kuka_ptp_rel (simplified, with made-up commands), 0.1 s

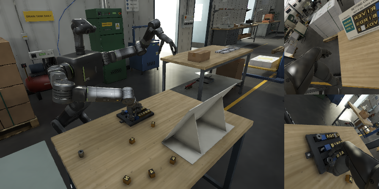R joints 97 36 -104 82 129 -61 -72, 491 -104 44, 0 0 -100, -25 97 0, 32, tips 15 23 124, 24 70 125, 6 70 126, -10 40 66, -22 39 59. L joints 105 52 -56 86 73 -100 27, 540 338 356, 0 0 -100, -100 1 0, 96, tips 15 12 123, 21 -106 124, 4 -106 125, -13 -107 122, -28 -104 102. Torso joints 245. Base. Camera 980 -852 612, -44 79 -42, 88 47 -4

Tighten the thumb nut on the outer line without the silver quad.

R: PTP_REL {A1 -0.44, A2 -3.97, A3 0.64, A4 -5.47, A5 0.32, A6 -8.35, A7 -10.23}
R: GRIP(31.2)
L: PTP_REL {A1 0.11, A2 -0.01, A3 0.03, A4 0.00, A5 0.02, A6 -0.09, A7 0.00}
